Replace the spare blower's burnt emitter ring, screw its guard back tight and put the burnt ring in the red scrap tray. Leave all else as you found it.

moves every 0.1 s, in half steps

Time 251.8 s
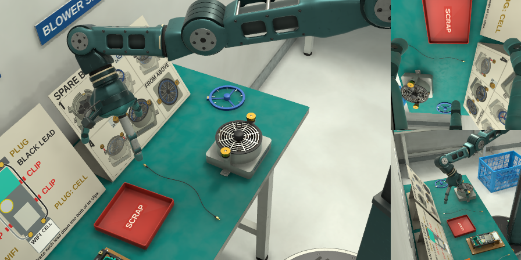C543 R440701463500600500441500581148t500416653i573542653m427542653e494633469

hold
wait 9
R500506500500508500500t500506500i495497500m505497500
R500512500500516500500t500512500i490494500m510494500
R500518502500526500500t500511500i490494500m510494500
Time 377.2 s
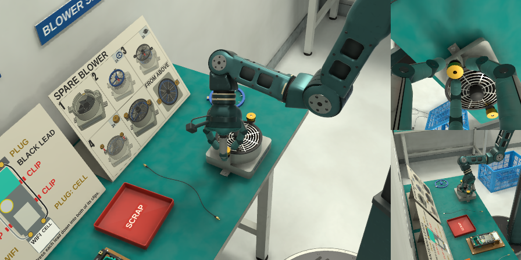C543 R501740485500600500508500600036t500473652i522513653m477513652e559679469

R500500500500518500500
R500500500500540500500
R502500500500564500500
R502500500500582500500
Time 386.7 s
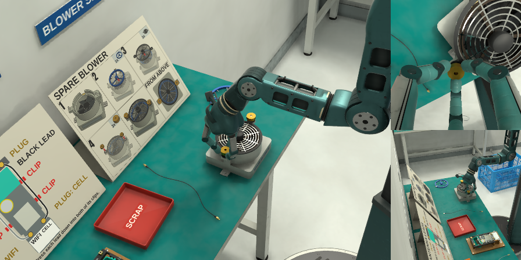C543 R501740485499600500600501494021t500482652i515509653m483510652e580681457

R500498500500438500500
R500498500500434500500
R500498500500434500500
R500498500500434500500
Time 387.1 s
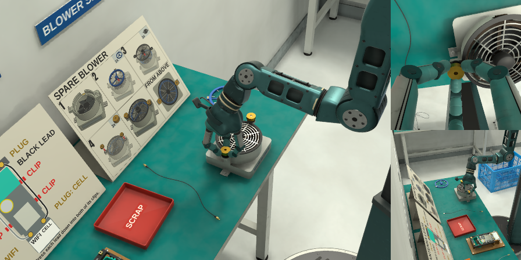C543 R501740485499600500594500535021t500482652i516509653m483510652e575681459

R500498500500434500500
R502498500500434500500t500511495i487492492m511493494
R500498502500436498500t500512494i485491491m513492493
R500500502500436498500t500513493i483490490m514491492
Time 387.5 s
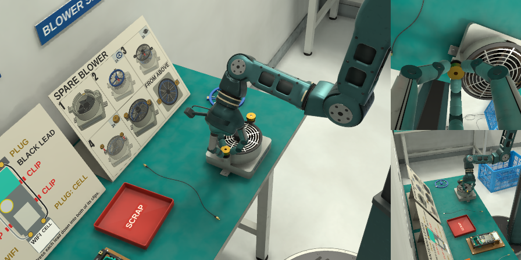C543 R501740485499600500562500578020t500482652i515509652m483510652e569681463

R500500500498436500500t500513494i484490491
R500498500498436500500i484490491
R500498500500442498500i484490491
R500498500500454498500
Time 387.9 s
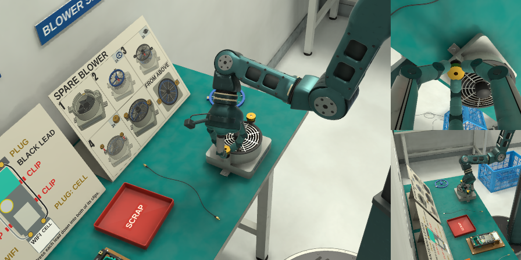C543 R501740485499600500520500598020t500482652i515509652m483510651e561680468

R500498500500472500500
R500500500500488500500t500511495i486491493m512493494
Rt500509496i489493494m509494495
Ri489492494
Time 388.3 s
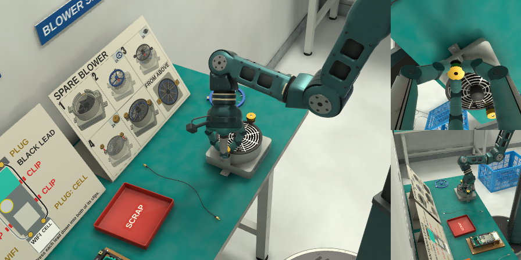C543 R501740485500600500507501600020t500482652i516509653m483510652e559679469

Ri489492494
Ri489492494
hold
hold
R500498500
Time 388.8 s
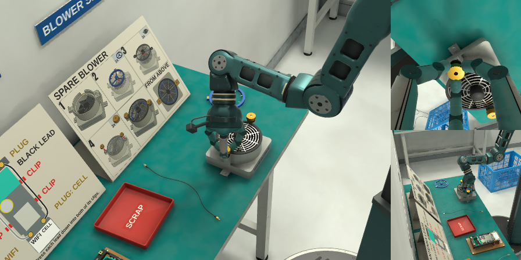C543 R501740485500600499507501600021t500482652i515509653m483510651e559679469

R500494500500502500500
R500492500
R502490500500504500500
R500490500500504500500
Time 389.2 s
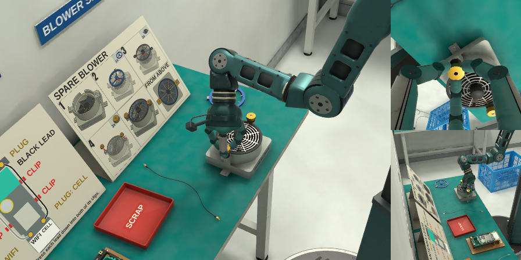C543 R501738485500600499509501600021t500482652i515509653m483510651e560679469

R500488502500504500500i489492494m509494495
R500488502500504500500i489492494m509494495
R500492500i489492494m509494495
R500494498500502500500i489492494m509494496
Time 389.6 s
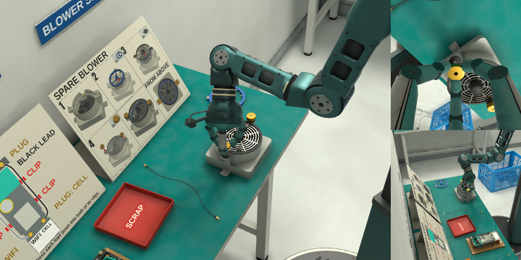C543 R501736485500600500512500599021t500482652i515509653m483510651e560679469

Ri489492494m509494496
Ri489492494m509494496
Ri489492494m510493495
Ri489492494m510493495
R498500502500502500500i489492494m510493495
R490498504500508500500i489492494m510493495
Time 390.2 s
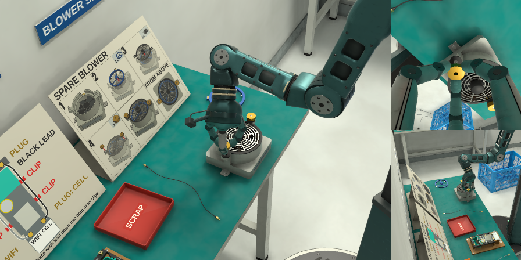C543 R501736485500600500513501599021t500482652i515509653m483510651e560679468

R482494508500516500500i489492494m510493495
R472494510500524500500i489492494m510493495
R464494514500530500500i489492494m509493495
R462496514500532500500i489492494m509493495
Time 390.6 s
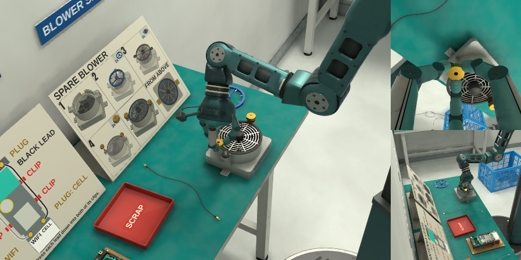C543 R496735487500600500529501596021t500482652i515509653m483510651e557678470

R464498514500532500500i489492494m509493495
R466498514500532502500i489492494m509493495
R468500512500532502500i489492494m509493496
R468502514502532502500i489492494m509493496
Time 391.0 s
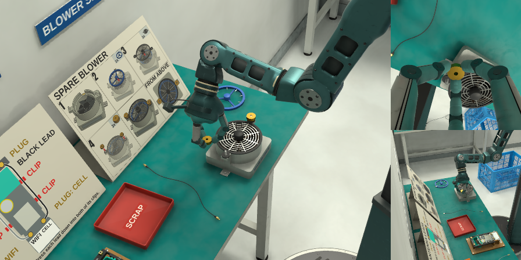C543 R488735490500600499551501586021t500482652i515509653m483510651e554677472

R468506514502532500500i489492494m509493496
R468510512500532500500i489492494m510493495
R466512512500532500500t500510495i488491493m511492494
R468516512500532502500t500511495i486490492m513491493
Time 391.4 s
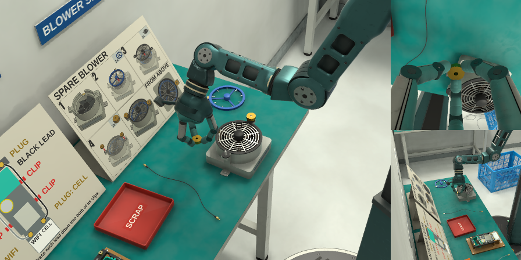C543 R481737493500600500570500572021t500482652i515509653m483510652e551676473

R470518512500532502500t500513494i484489491m514490492
R470520512500532502500i484489491m514490492
R472526512502530500500i484489490m514491492
R482538506502522500500i484489490m514491492
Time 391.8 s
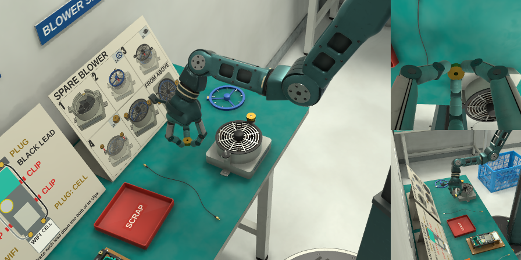C543 R475741495500600500585500553020t500482652i515509652m483510651e547675474

R488546502500514502500i484489491m514491493
R494552500500506502500i485489491m514491493
R496550500i485489491m514491493
R498540502i485489491m514490492
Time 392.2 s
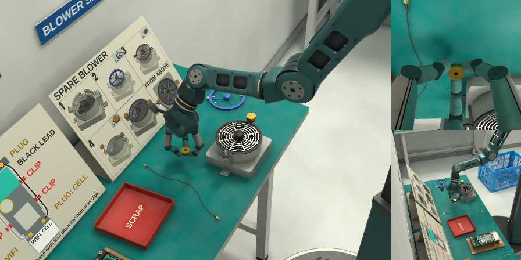C543 R473752496500600500588500548020t500482652i515509652m483510652e544673475

R500526500i485489491m514490492
R500514500t500512495i486489492m513491493
Rt500509496i490492494m509493495
Ri490492494m509493495
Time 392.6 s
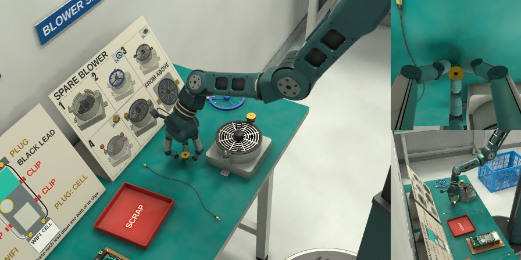C543 R473756496499600500588501548020t500482652i515509652m483510652e542672476

Ri490492494m509493495
R502500500i489491494m509493495
Ri489491494m509493495
R502502500i489491494m509493495
R500504500i489491494m509493495
R500504500i489491494m509493495
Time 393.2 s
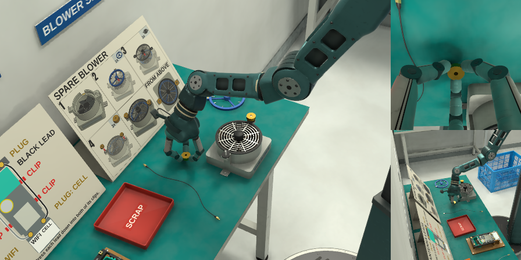C543 R473756496499600500588501548021t500482652i515509652m483510652e542672476

R500504500i489491494m509493495
R500504500i489491494m509493495
Ri489491494m509493495
R500502502i490491494m509493495
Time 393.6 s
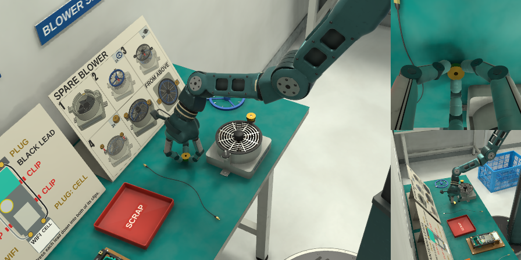C543 R473757496499600500588501548021t500482652i515509652m483510652e542672476

R500504502i490491494m509493495
R500504500i490491494m509493495
R502504500i490491494m509493495
R502504500i490491494m509493495
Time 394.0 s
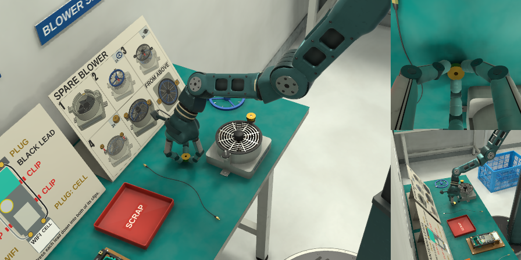C543 R473758496499600500588501548021t500482652i516509652m483510652e541672477

Ri490491494m509493495
R500502500i490491494m509493495
R500504500i490491494m509493495
R500504500i490491494m509493495
